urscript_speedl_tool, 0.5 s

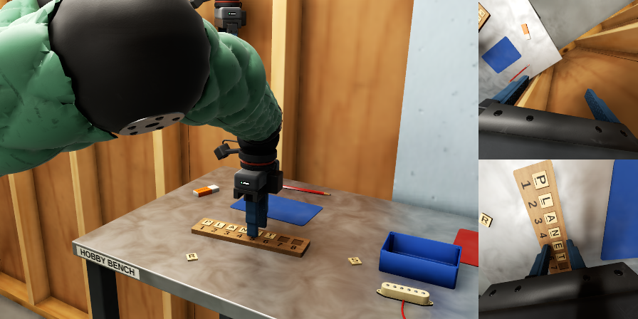R 34 407 818, 0 100 0, 42 0 91, 32. L -30 135 1228, 0 100 0, -22 0 97, 110. Camera 434, 0 32 95, 100 0 0

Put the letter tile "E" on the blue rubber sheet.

speedl(in_tool([0.000, -0.001, 0.007, 0.00, 0.00, 0.00]), a=5) # right
rq_move(254) # right
speedl(in_tool([0.000, 0.000, 0.000, 0.00, 0.00, 0.00]), a=5) # left
rq_move(0) # left
